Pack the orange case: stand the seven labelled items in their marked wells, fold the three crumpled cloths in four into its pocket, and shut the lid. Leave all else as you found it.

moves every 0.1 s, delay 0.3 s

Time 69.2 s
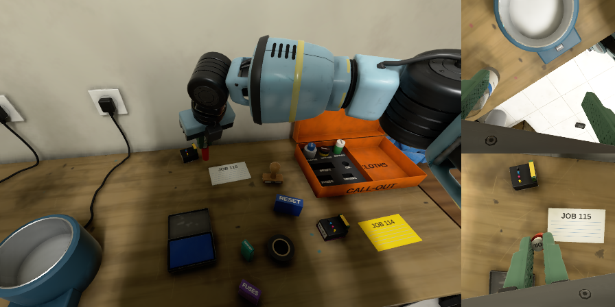C543 R486589352483593534589499546013e568534307 L399570269500600500576500436110e358539209 E491543

R545501505499504500500e537502491
R545500505500504500500e534500490
R544502505500504500500
R544500505500504500500
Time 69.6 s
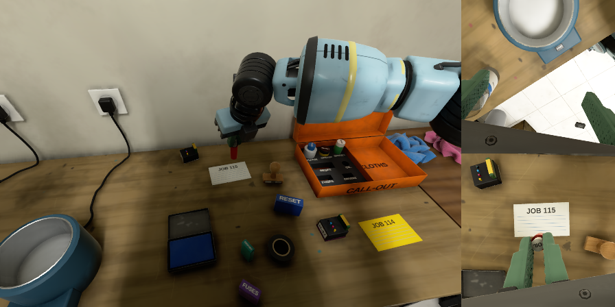C543 R505590354485593534591500541013e585534305 L399570269500600500576500436110e358539209 E491543

R545501504499504499500
R544501505500504499500
R544501505500504500500e528500484
R544501505500504500500
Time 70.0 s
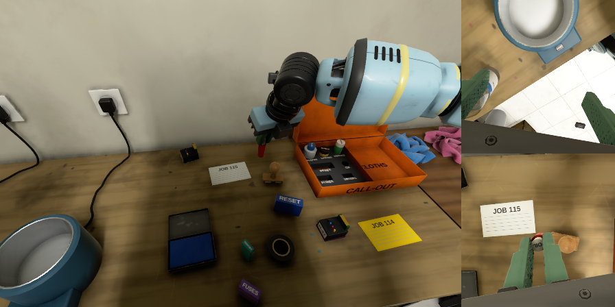C543 R525590356487593535594500535013e601535300 L399570269500600500576500436110e358539209 E491543

R545500505500504500500
R545500505500504500500
R545501505500505500500
R544501505500505499500e519502484
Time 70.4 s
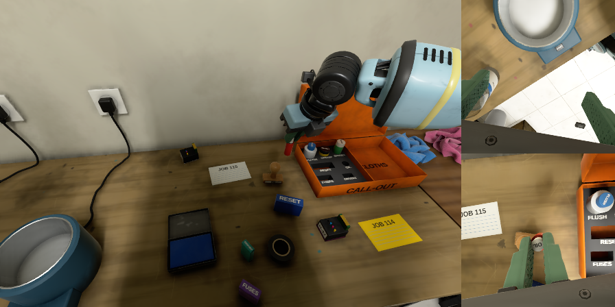C543 R544590359489593536596500530013e613536293 L399570269500600500576500436110e358539209 E491543

R544501506500504499500e516500485
R544500505500504500500e517502483
R545500505500504500500e516503483
R545503505500504500500e514504485
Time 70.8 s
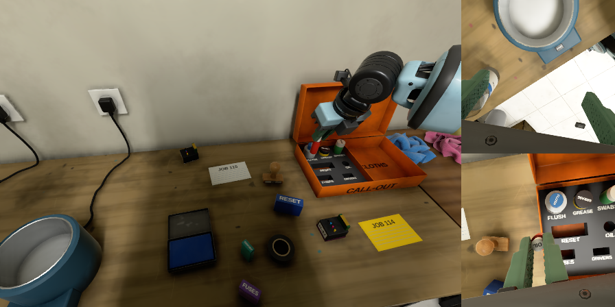C543 R564590361492593537597500523013e623537285 L399569269500600500576500436110e358539209 E491543

R540509506500504500500
R534518506
R522525506500502499500
R510530505
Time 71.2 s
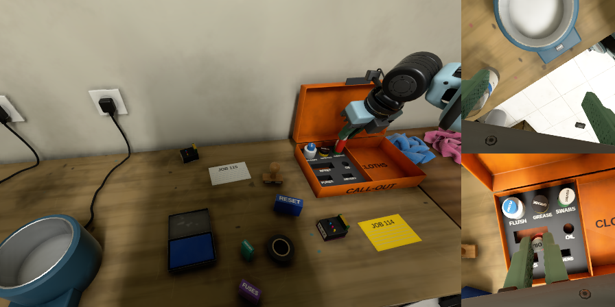C543 R583591363494593537598500517013e630539278 L399570269500600500576500436110e358539209 E491543

R502525503
R500517502
R500508501
R500503500
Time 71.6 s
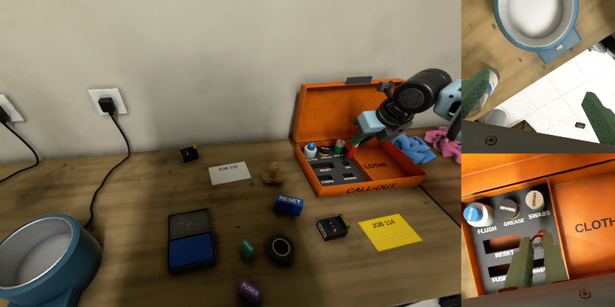C543 R593601366495593537599499514013e631543276 L399569269500600500576500436110e358539209 E491543

R500500500
hold
R500500500
R500501500
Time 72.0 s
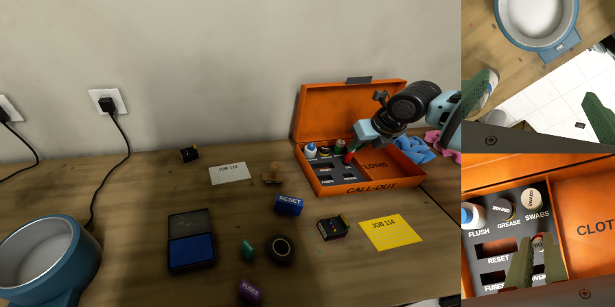C543 R594606366495593537599499514013e631544277 L399570269500600500576500436110e358539209 E491543

R501502500
hold
R501501500
R500501500
R500502500
R500503500
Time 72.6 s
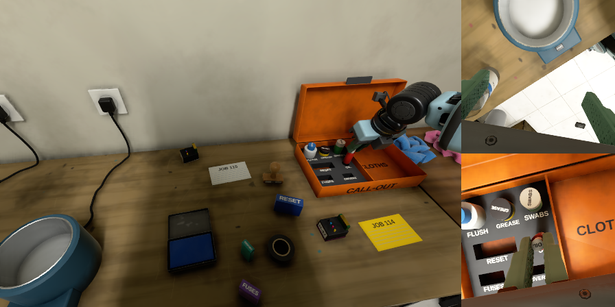C543 R594606366495593537599499514013e631545277 L399570269500600500576500436110e358539209 E491543

R500504500
R500505500
R500505500
R500505500
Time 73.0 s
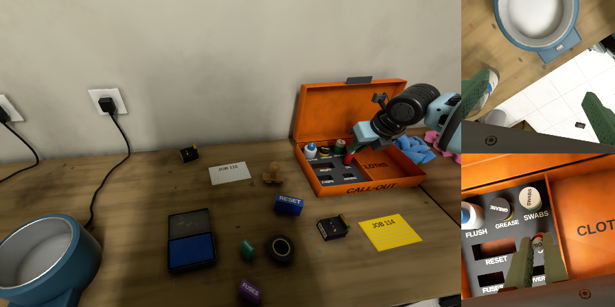C543 R594608366495593537599499514013e631545277 L399570269500600500576500436110e358539209 E491543

R500504500
R500504500
R500504500
R500505500
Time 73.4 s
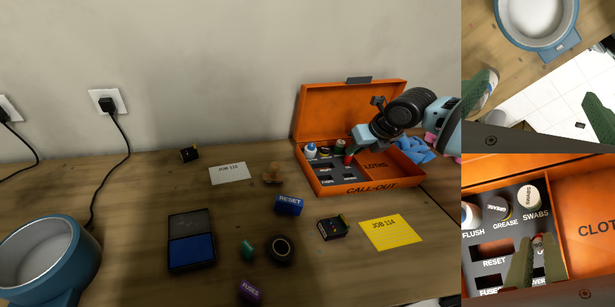C543 R594610366495593537599499514013e631546277 L399570269500600500576500436110e358539209 E491543

R500505500
R500504500
R500504499e500499500
R500505499e500499500
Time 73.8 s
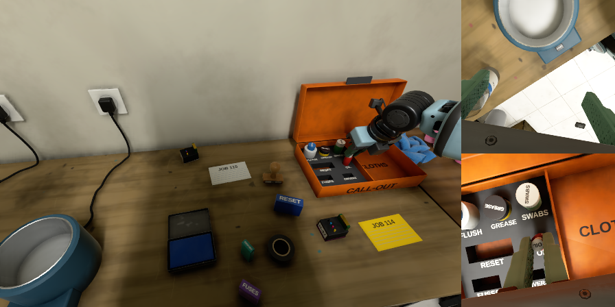C543 R594612366495593537599499514013e631546277 L399570269500600500576500436110e358539209 E491543

R500504500e499498501
R500504501e500500499
R500504500
hold
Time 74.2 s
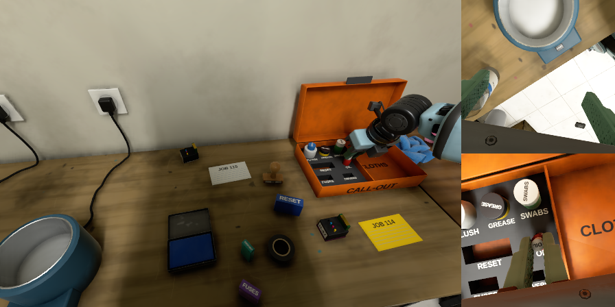C543 R594614366495593537599499514013e630546278 L399569269500600500576500436110e358539209 E491543

R500500500
hold
hold
hold
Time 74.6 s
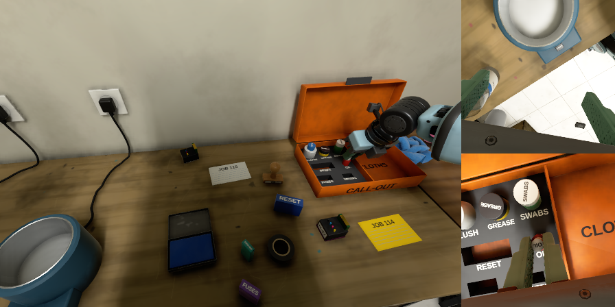C543 R594614367495593537599499514013e630547278 L399570269500600500576500436110e358539209 E491543

hold
hold
R500500499500500500513
hold
R501500500
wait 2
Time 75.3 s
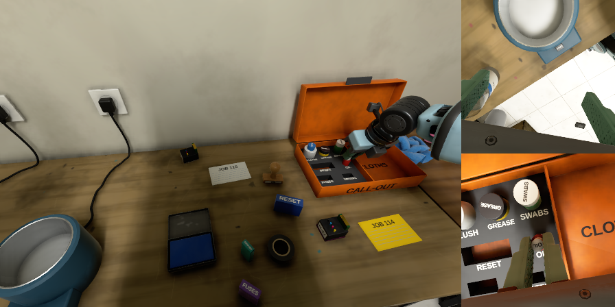C543 R594614366495593537599499514016e630547278 L399570269500600500576500436110e358539209 E491543

hold
R499490498
R499478495
R495468491499502501500
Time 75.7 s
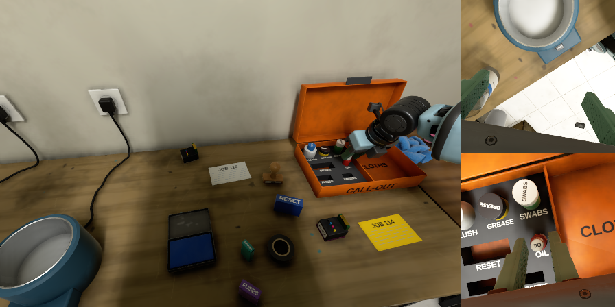C543 R594614366495593537599499514026e630547278 L399570269500600500576500436110e358539209 E491543

R489467486498503501500
R478476481498505500500
R468489476497506500540e498491502
R462496474496507501540
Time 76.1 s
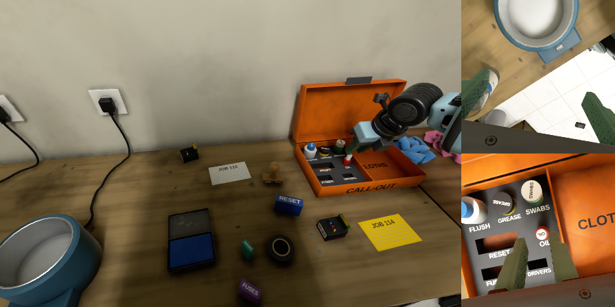C543 R592604363495593536599500512026e632545276 L399570269500600500576500436110e358539209 E491543

R462499474495508501540
R462501473495509501540
R462501473495509501533
R462501473495508500500e486494515
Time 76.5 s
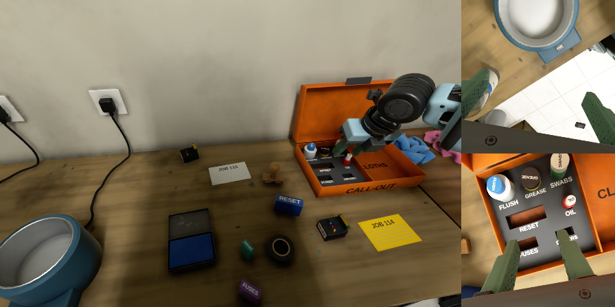C543 R579599353498595532600501503052e631541276 L399570269500600500576500436110e358539209 E491543

R462500474495508500500e483493517
R462500474495509501500e482494517
R462501473495509501500e478496519
R462503474495508501500e477498519
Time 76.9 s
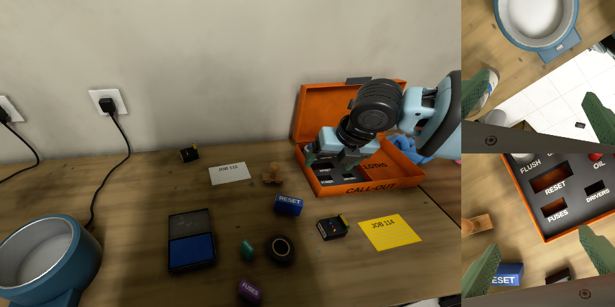C543 R562600341502597526599501490092e626540282 L399570269500600500576500436110e358539209 E491543

R465509476496506501500e476501518
R474518485498504500500
R485527493498503500500
R493526497
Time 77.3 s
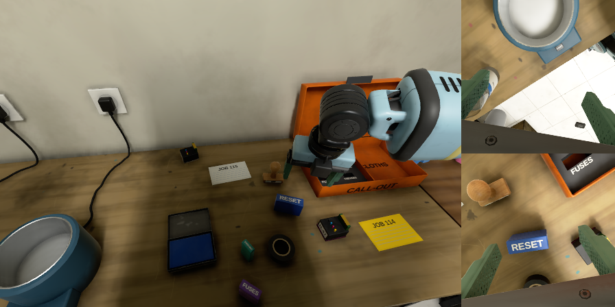C543 R546600330504598519597501477092e617537290 L399569269500600500576500436110e358539209 E491543

R496518499
R498509500
hold
hold
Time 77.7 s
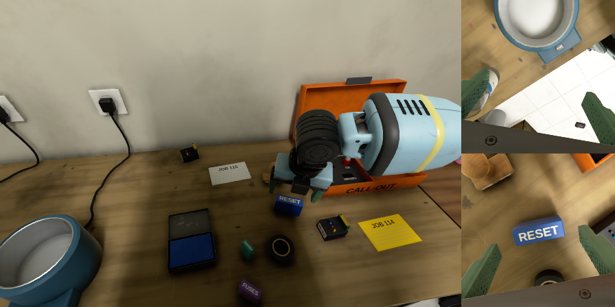C543 R540611327505599517596500474092e611542295 L399570269500600500576500436110e358539209 E491543

hold
R501505501
R502510501
R502515502
R502517502
R501514501
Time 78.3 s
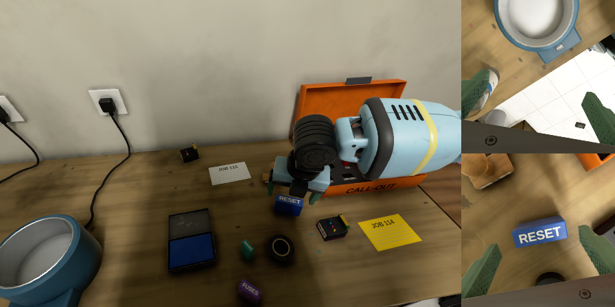C543 R540613327504598517596500474092e610543295 L399570269500600500576500436110e358539209 E491543

R501509501
R500504501
hold
hold
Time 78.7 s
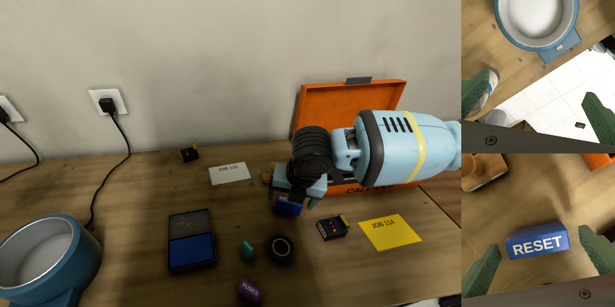C543 R540619327504599517596500474092e610547295 L399570269500600500576500436110e358539209 E491543

hold
R500500499500499500497
hold
hold
R500500501500501500497
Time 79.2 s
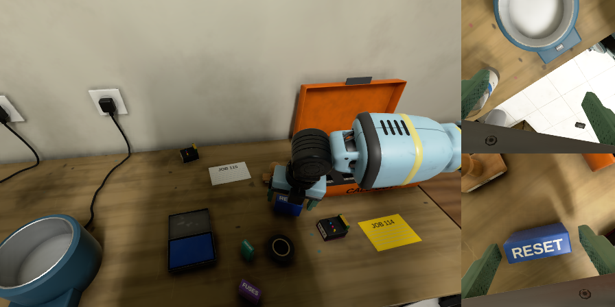C543 R540620328504599517596500474092e610547295 L399570269500600500576500436110e358539209 E491543

hold
R500500500500500500497
Re498496501
R500500500500500500497
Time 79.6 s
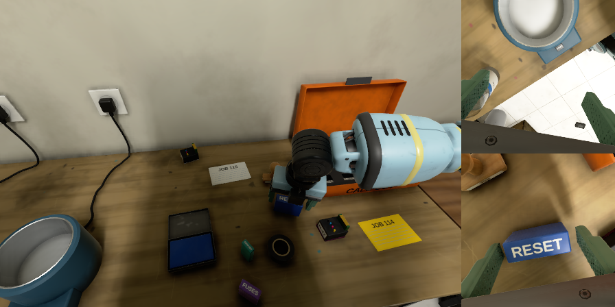C543 R540620328504598517597500474086e610547295 L399570269500600500576500436110e358539209 E491543

hold
R500500500500500500497
hold
R500500500500500500497
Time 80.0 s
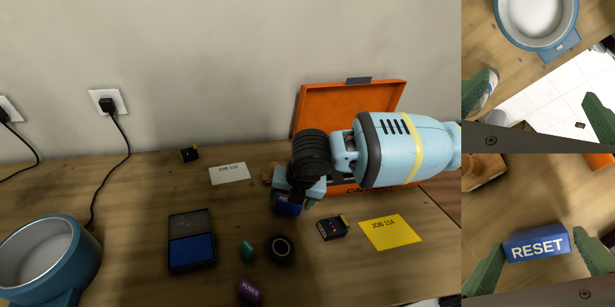C543 R540620328504598517597500474080e610546296 L399570269500600500576500436110e358539209 E491543

hold
R500500500500500500497
hold
R500500500500500500497
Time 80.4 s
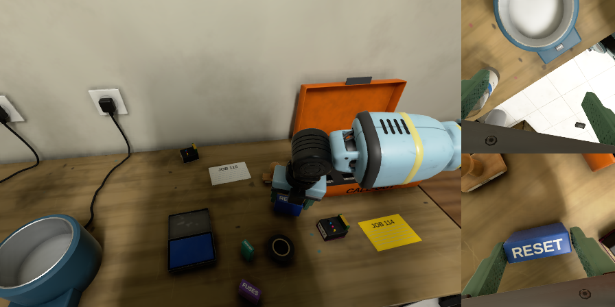C543 R540620328504598517597500474074e610546296 L399570269500600500576500436110e358539209 E491543

hold
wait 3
R501491500
R501480500
R501470500
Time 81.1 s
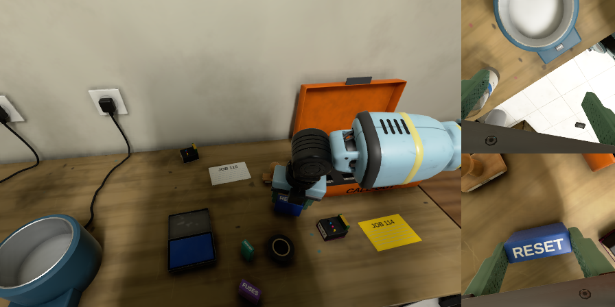C543 R540620328504598517597500474070e610546296 L399570269500600500576500436110e358539209 E491543

R503465501
R507464505500497500500
R512468510500495500500
R519479519500494500500e511489491
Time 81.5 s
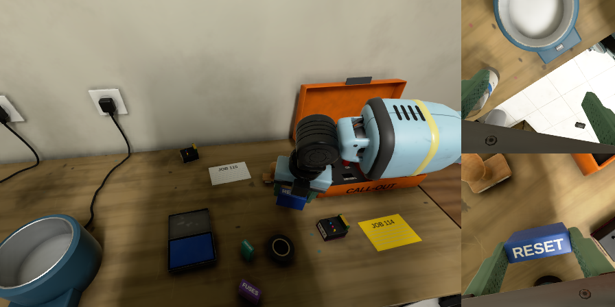C543 R541611328504598517597500474070e611543295 L399570269500600500576500436110e358539209 E491543

R525490526500493500500
R528497529500491500500
R529500529500490500500
R529500529501490499500
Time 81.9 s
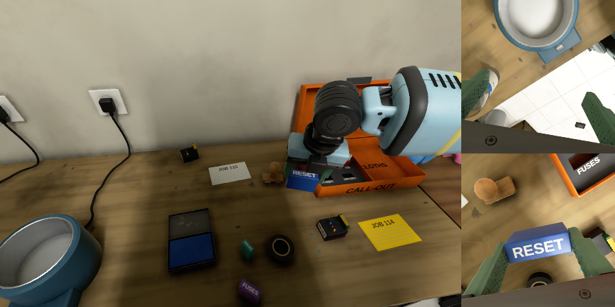C543 R547599334503598517598500482070e615538291 L399570269500600500576500436110e358539209 E491543

R528499528501490499500
R528499528500490500500
R528501529500491500500
R527504528500492500500e499501501
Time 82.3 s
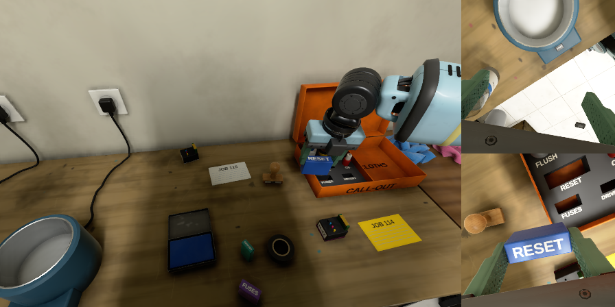C543 R560599346501598517600500496070e620539288 L399570269500600500576500436110e358539209 E491543

R525509526501492499500e497502503
R516517519501494499500e496506504
R507523511
R502522506500499500500
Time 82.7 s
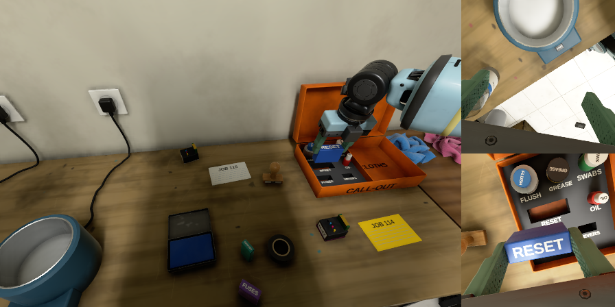C543 R571600358498599517600501509070e620540287 L399570269500600500576500436110e358539209 E491543

R500516503
R499508501
R500502500
hold
